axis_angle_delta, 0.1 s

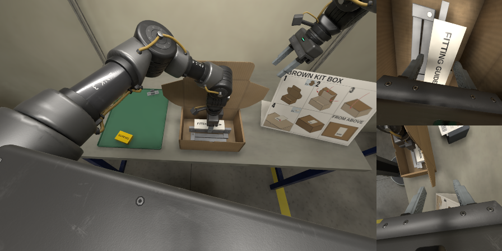R 668 -204 325, -8 41 -91, 98 19 0, 60. L 527 6 64, 4 1 -100, 98 19 4, 67. Base. Head 14 59. Camera 117 16 698, 51 12 -85, 24 -97 0

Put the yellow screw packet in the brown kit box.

right position: 0.0 0.0 0.0; rotation: 0.01 0.07 -1.00 0.1
left position: -0.5 0.5 5.3; rotation: -0.27 -0.15 0.95 1.0; gripper: 7.7
head: -0.2 0.0
